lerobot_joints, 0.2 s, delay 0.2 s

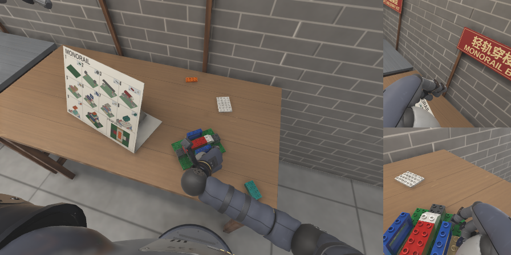R joints 21 9 -74 99 -28 -93 138, 445 41 47, 50 38 -78, 59 -80 -2, 51, tips 16 2 124, 15 92 125, 6 43 71, -10 41 61, -22 40 55. L joints 13 79 40 139 67 -94 111, 420 369 560, 73 -39 -56, -52 -85 -8, 96, tips 15 12 123, 21 -106 124, 4 -106 125, -13 -107 122, -28 -104 102. Torso joints 780. Base. Head 13 55. Camera 120 16 680, 55 12 -82, 22 -98 0
{"right_j1.pos": 21.1, "right_j2.pos": 8.6, "right_j3.pos": -74.3, "right_j4.pos": 99.3, "right_j5.pos": -28.2, "right_j6.pos": -93.5, "right_j7.pos": 138.3, "right_grip.pos": 53, "right_thumb_x.pos": 15.9, "right_thumb_y.pos": 1.6, "right_thumb_z.pos": 124.2, "right_index_x.pos": 15.0, "right_index_y.pos": 91.9, "right_index_z.pos": 125.2, "right_middle_x.pos": 6.3, "right_middle_y.pos": 43.0, "right_middle_z.pos": 71.0, "right_ring_x.pos": -10.3, "right_ring_y.pos": 41.0, "right_ring_z.pos": 61.0, "right_little_x.pos": -21.9, "right_little_y.pos": 39.8, "right_little_z.pos": 54.9, "left_j1.pos": 13.2, "left_j2.pos": 78.7, "left_j3.pos": 40.3, "left_j4.pos": 139.4, "left_j5.pos": 66.9, "left_j6.pos": -94.3, "left_j7.pos": 110.6, "left_grip.pos": 100, "left_thumb_x.pos": 15.0, "left_thumb_y.pos": 12.0, "left_thumb_z.pos": 123.1, "left_index_x.pos": 21.1, "left_index_y.pos": -105.6, "left_index_z.pos": 124.2, "left_middle_x.pos": 4.0, "left_middle_y.pos": -106.2, "left_middle_z.pos": 125.3, "left_ring_x.pos": -12.6, "left_ring_y.pos": -106.9, "left_ring_z.pos": 121.5, "left_little_x.pos": -28.2, "left_little_y.pos": -104.4, "left_little_z.pos": 102.2, "t1.pos": 780.0, "forward.pos": 0.0, "left.pos": 0.0, "turn_left.pos": 0.0, "pan.pos": 12.6, "tilt.pos": 55.4}

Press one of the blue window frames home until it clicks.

{"right_j1.pos": 21.8, "right_j2.pos": 8.1, "right_j3.pos": -73.2, "right_j4.pos": 101.9, "right_j5.pos": -27.5, "right_j6.pos": -96.1, "right_j7.pos": 135.6, "right_grip.pos": 51, "right_thumb_x.pos": 15.2, "right_thumb_y.pos": 2.9, "right_thumb_z.pos": 124.2, "right_index_x.pos": 14.9, "right_index_y.pos": 90.7, "right_index_z.pos": 125.3, "right_middle_x.pos": 6.3, "right_middle_y.pos": 43.9, "right_middle_z.pos": 74.1, "right_ring_x.pos": -10.3, "right_ring_y.pos": 41.1, "right_ring_z.pos": 64.2, "right_little_x.pos": -21.0, "right_little_y.pos": 39.5, "right_little_z.pos": 57.5, "left_j1.pos": 13.2, "left_j2.pos": 78.7, "left_j3.pos": 40.3, "left_j4.pos": 139.4, "left_j5.pos": 66.9, "left_j6.pos": -94.3, "left_j7.pos": 110.6, "left_grip.pos": 100, "left_thumb_x.pos": 15.0, "left_thumb_y.pos": 12.0, "left_thumb_z.pos": 123.1, "left_index_x.pos": 21.1, "left_index_y.pos": -105.6, "left_index_z.pos": 124.2, "left_middle_x.pos": 4.0, "left_middle_y.pos": -106.2, "left_middle_z.pos": 125.3, "left_ring_x.pos": -12.6, "left_ring_y.pos": -106.9, "left_ring_z.pos": 121.5, "left_little_x.pos": -28.2, "left_little_y.pos": -104.4, "left_little_z.pos": 102.2, "t1.pos": 780.0, "forward.pos": 0.0, "left.pos": 0.0, "turn_left.pos": 0.0, "pan.pos": 12.6, "tilt.pos": 55.4}
